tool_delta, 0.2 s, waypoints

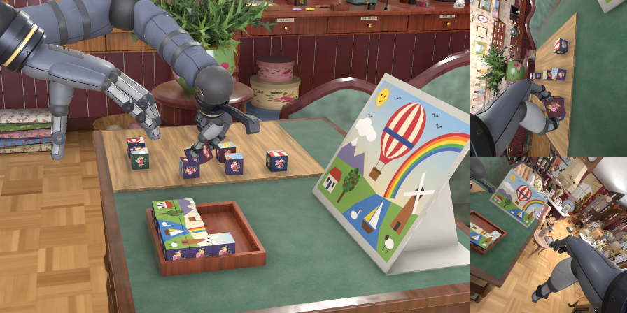R -158 265 773, 20 98 5, 95 -21 24, 96, tips 15 -12 123, 21 106 124, 4 106 125, -13 107 122, -28 104 102. L -64 475 1328, -46 85 24, -46 0 -89, 36, tips 15 -19 125, 24 -69 126, 6 -69 126, -10 -42 56, -22 -42 51. Camera 578, 1 35 94, 100 -2 0

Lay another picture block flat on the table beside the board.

R501500500t500500500 L510525507503490505485t501488498i499507499m501505498r500500500l501500500
